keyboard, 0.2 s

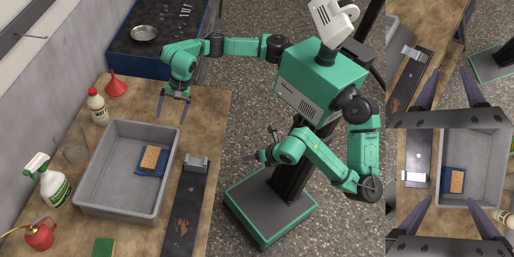R -69 875 769, -23 95 -21, -96 -19 18, 79. L 232 954 650, -32 83 46, 93 18 32, 46. Camera 1116, 1 77 63, 100 -2 0

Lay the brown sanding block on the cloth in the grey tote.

R> d1 r1
